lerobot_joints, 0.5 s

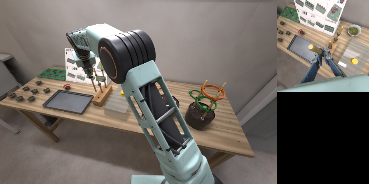R joints -40 40 1 65 -8 47 15, 608 461 282, 43 24 -87, 49 -87 0, 8. Torso joints 329. Base. Camera 3 137 690, 73 2 -69, 2 -100 0
{"j1.pos": -40.4, "j2.pos": 39.6, "j3.pos": 0.5, "j4.pos": 64.8, "j5.pos": -8.1, "j6.pos": 46.8, "j7.pos": 15.3, "grip.pos": 6, "t1.pos": 328.8, "forward.pos": 0.0, "left.pos": 0.0, "turn_left.pos": 0.0}

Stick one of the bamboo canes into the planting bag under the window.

{"j1.pos": -33.2, "j2.pos": 28.8, "j3.pos": 2.2, "j4.pos": 77.0, "j5.pos": -5.5, "j6.pos": 44.7, "j7.pos": 8.4, "grip.pos": 0, "t1.pos": 328.8, "forward.pos": 0.0, "left.pos": 0.0, "turn_left.pos": 0.0}
